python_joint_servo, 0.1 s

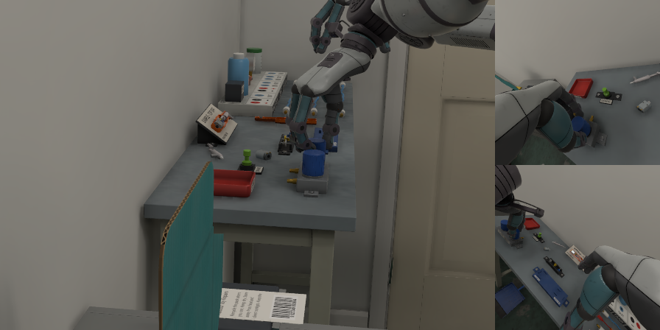R joints 112 69 -45 134 -105 98 -123, 593 -279 201, 0 0 -100, 100 0 0, 119, tips 21 -14 152, 30 130 154, 6 130 155. L joints 152 26 -114 110 73 -85 113, 751 34 70, 0 1 -100, -87 -49 0, 31, tips 21 -30 154, 35 -82 156, 9 -82 154. Torso joints 283. Base. Camera 1140 1418 418, -18 -95 -27, -98 18 3
right.servo_j([1.960, 1.199, -0.791, 2.331, -1.826, 1.716, -2.148])
right.gripper.move(0.119)
right.move_thumb(0.021, -0.014, 0.152)
right.move_index(0.030, 0.130, 0.154)
right.move_middle(0.006, 0.130, 0.155)
left.servo_j([2.651, 0.461, -1.992, 1.923, 1.270, -1.476, 1.971])
left.gripper.move(0.031)
left.move_thumb(0.021, -0.030, 0.154)
left.move_index(0.035, -0.082, 0.156)
left.move_middle(0.009, -0.082, 0.154)
torso.move(0.283)
base.move(0.000, 0.000, 0.000)

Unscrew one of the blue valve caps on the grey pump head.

right.servo_j([1.961, 1.198, -0.791, 2.332, -1.826, 1.718, -2.147])
left.servo_j([2.649, 0.497, -1.987, 1.949, 1.229, -1.412, 1.867])
left.gripper.move(0.032)
left.move_thumb(0.021, -0.029, 0.153)
left.move_index(0.035, -0.084, 0.156)
left.move_middle(0.009, -0.085, 0.154)
